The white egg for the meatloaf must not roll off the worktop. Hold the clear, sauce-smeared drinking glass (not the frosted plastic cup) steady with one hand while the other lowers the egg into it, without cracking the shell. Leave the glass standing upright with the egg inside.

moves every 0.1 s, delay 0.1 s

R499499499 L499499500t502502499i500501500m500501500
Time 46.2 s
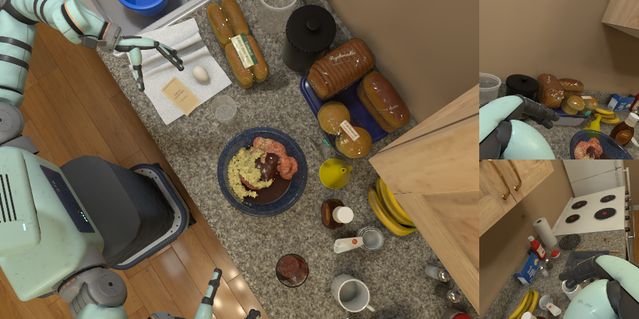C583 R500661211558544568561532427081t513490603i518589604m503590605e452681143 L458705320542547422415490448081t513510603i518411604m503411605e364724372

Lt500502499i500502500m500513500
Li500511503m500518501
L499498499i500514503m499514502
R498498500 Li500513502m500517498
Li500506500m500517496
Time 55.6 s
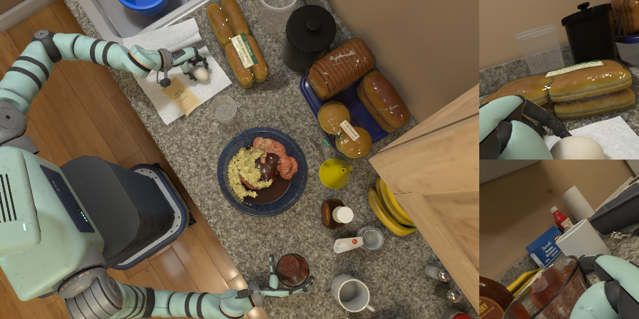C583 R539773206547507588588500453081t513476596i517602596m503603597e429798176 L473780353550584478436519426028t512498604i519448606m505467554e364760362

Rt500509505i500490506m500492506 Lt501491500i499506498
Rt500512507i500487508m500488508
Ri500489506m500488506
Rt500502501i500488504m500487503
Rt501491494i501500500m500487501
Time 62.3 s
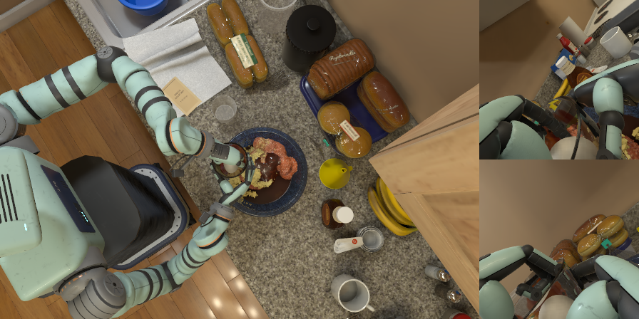C583 R497740277477500597597500523076t511490602i518581606m503576606e448796195 L500742276524597495405524519028t513498605i518449606m505467554e421729336

hold
hold
R499498500t503508501i499486502 Lt501504501i498497500
Lt502502501
Lt502503501i498497500
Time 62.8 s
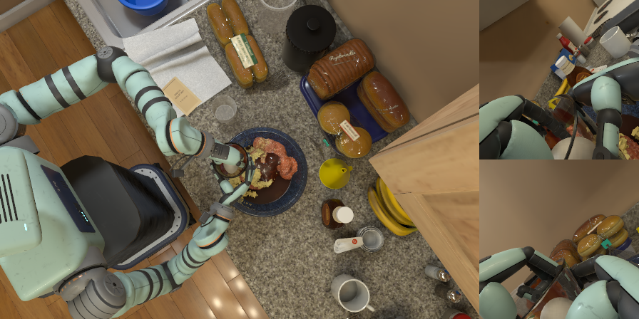C583 R497740277477500597597500523076t513490603i517582606m503576606e448796195 L499742276524597495405524519031t514501606i517447606m505467554e421729336

L499499501t500507499i500498500
Lt499505499i501500500
Lt497502499i502500500
L498498500t496502499i502499500
Lt495501499i502498500
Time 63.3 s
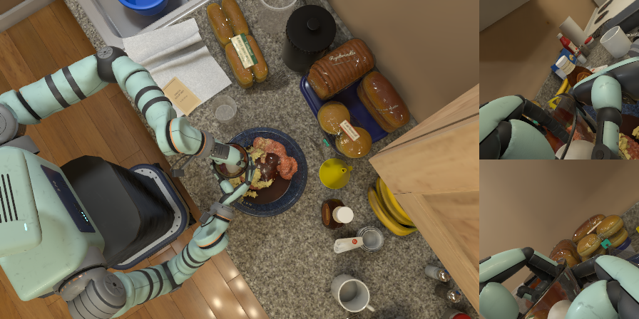C583 R497740277477500597597501523076t514490602i517582606m503576606e448796195 L500742276524597495405525519032t514501606i518448605m505467554e421729336

Lt495502499
Lt496504498i501495501
Rt499508501 Lt497506498i499494501
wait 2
L498497500t503509499i500498501
L498493500t506510499i500498501
L498484500t506511498i500497501
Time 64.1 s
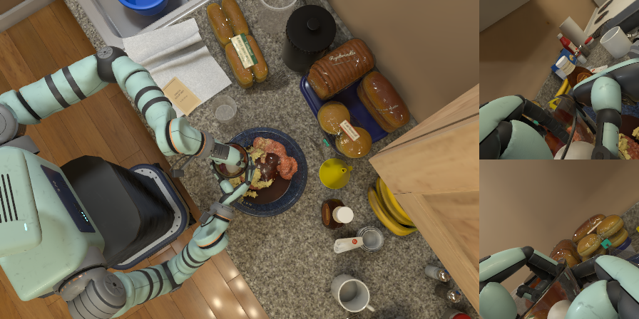C583 R497740277477500597597501523076t514490602i517581606m503575606e448796195 L500741276524597495405525519033t514503605i518448605m505467554e421728336

L498476500t504513496i500496501
L497469500t500510497i500498501
Rt498508502m501491499 L498465501t500506498i500501500
L498469503t500503499
L498484503t501501499
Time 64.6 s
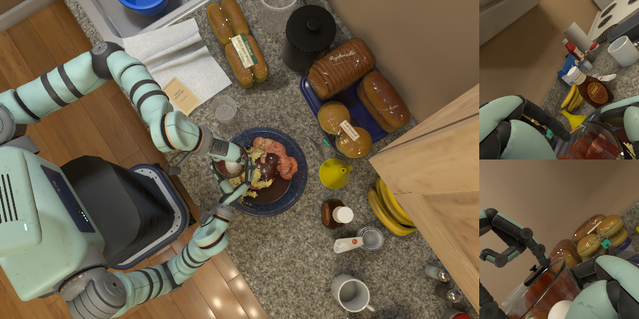C583 R497740277477500597597500523077t512488602i517581607m503575606e448796195 L500726277524597495405525519043t516512603i518446606m505467554e422718335

Lt499495501
Lt499494502
L498495501
L499485504499499499500t499496501
R499498498 L500476512497498496500
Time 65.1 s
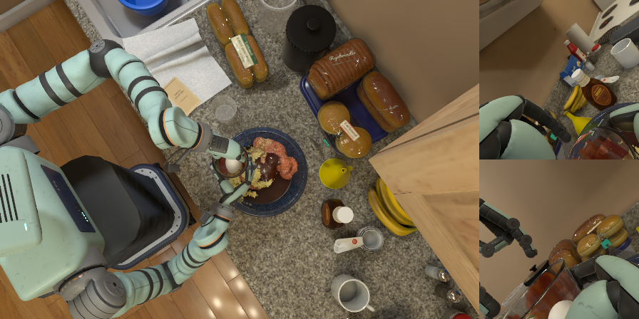C583 R497740277477500597597501523077t512488602i517581607m503575606e448796195 L500724277524597495405525519037t516507605i518446606m505467554e422717335

R503498492500501500500 L502472524495496492500
R507497485500503500500 L504475536493494489500
R512497477500505500500 L505480542492494488500
R516497470499507500500e500499485 L505486543492494488500
R520496461499509500500e499498483 L505491539493495490500
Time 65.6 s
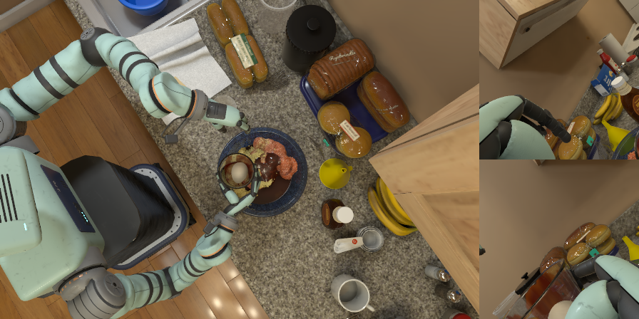C583 R504739266484501599599501516077t512488602i517581607m503575606e449795189 L503711297543589486410544505035t515504605i518446606m505467554e415720345

R523496456500511500500e498498481 L504495532495497493500
R524498454500512500500e497499481 L503498524498498495500
R524499454499513500500e496499483 L501499516499498497500
R523501454499515500500e493500486 L500498508
R523503455499516500500e491501489
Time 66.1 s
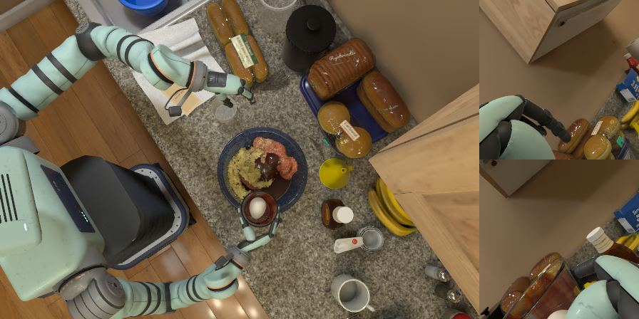C583 R518739241507502600600501493077t512488602i517581607m503575606e446794178 L506710308551584483414551499035t515504605i518446606m505467554e411724350

R522508455499516500500e489502491
R522512456499516499500t501509502e487503495
R521517458500516499500e485505499
R519523462500515500500e484506503
R517531466499514501500e482507506
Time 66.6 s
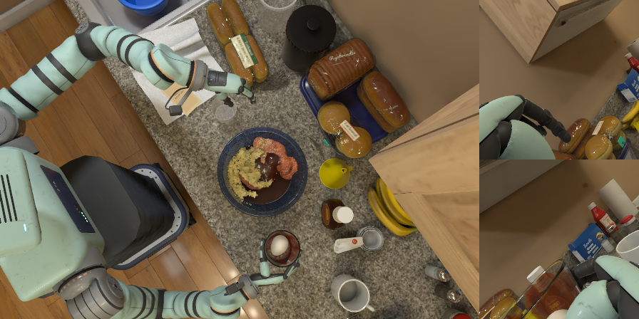C583 R532748218535503594594500465077t513488602i517581606m503575606e438796175 L506710308551585484414551499035t515504605i518446606m505467554e411724350

R515535471499512500500e482506507
R511535478500508500500e484505505
R507532485500505500500e488503503
R504527491e491502500
R502521494e494500499
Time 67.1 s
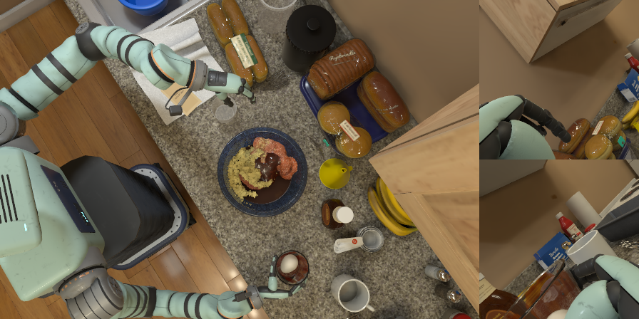C583 R538767206547503588588500453077t513488602i517581606m503575606e430798176 L506710308551585484414551499035t515504605i518446606m505467554e411724350

R501515496
R500510498
R499506499
R499502500
hold
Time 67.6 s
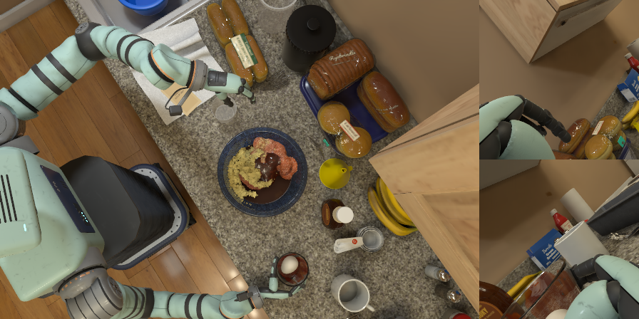C583 R539773205547503588588500453077t514488602i518581606m504575607e428798175 L506710308551584484414551499035t515504605i518446606m505467554e411724350

hold
Ri499487502m500492499
Rt498504501i500494501m500496500
R499498501t499500500i500499500m500501500
Rt500499499i500500501m500501500
Rt500498499i500501500m500501500
R498498499t500497498m500502500
R496497495t500496498i500501499m500504500
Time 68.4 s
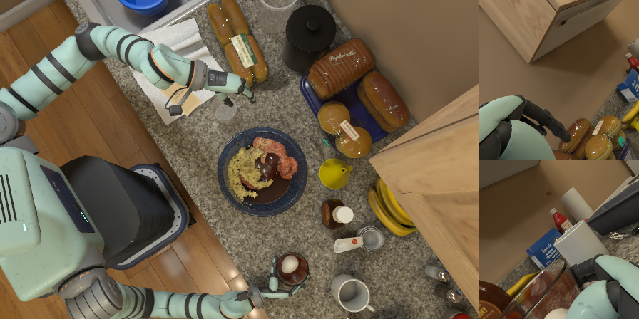C583 R539773205547503588588500453081t514486601i518585606m504577607e428798175 L506710308551585484414551499035t515504605i518446606m505467554e411724350

R493496490t503490494i500514493m500515497
R490495484t497487491i500520488m500521493
R487493479t498487490i500522486m500525487
R484489474i500514489m500516490
R483485471m500511492e488494481
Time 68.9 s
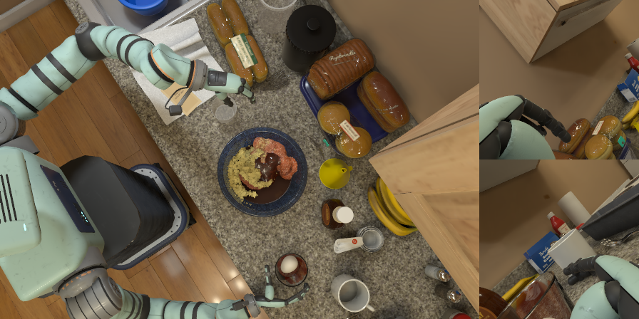C583 R535772198547504588588500453081t513472593i518601597m504598600e425797170 L506710308551584484414551499035t515504605i518446606m505467554e411724350

R483480471
R485478474t500501500
R488480481t500501501m500501499
R491484487
R495490493
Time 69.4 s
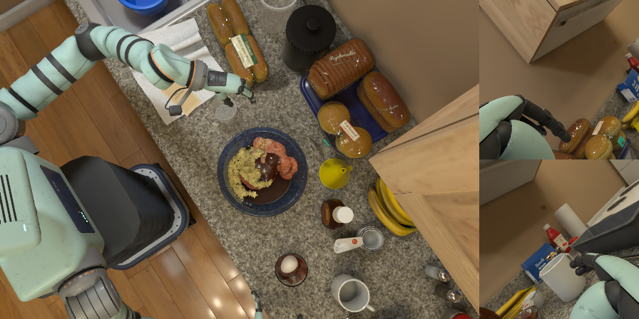C583 R528763184547504588588500453081t512469590i518609591m504609592e419792159 L506710308551584484414551499035t515504605i518446606m505467554e411724350

hold
hold
hold
hold
hold
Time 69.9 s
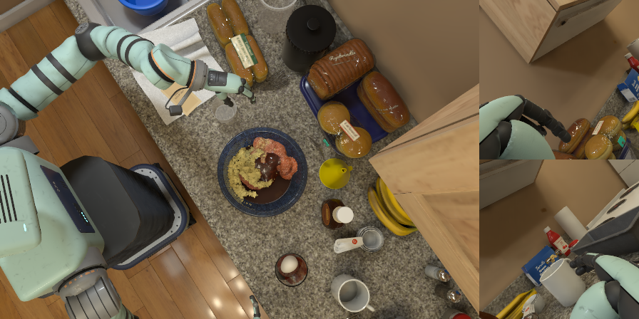C583 R527760182547503588588500453081t512470590i518609591m504609592e419792157 L506710308551585484414551499035t515504605i518446606m505467554e411724350

hold
hold
hold
hold
hold
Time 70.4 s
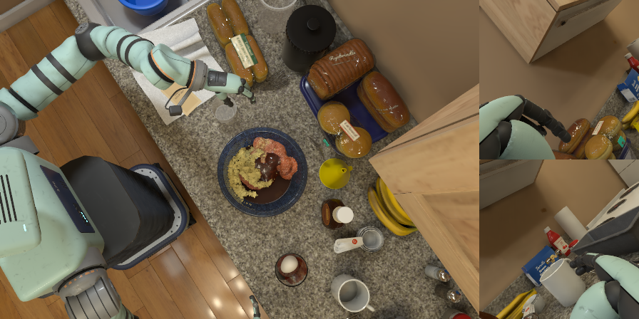C583 R527760182547503588588500453081t512470590i518609591m504609592e419792157 L506710308551585484414551499035t515504605i518446606m505467554e411724350

done
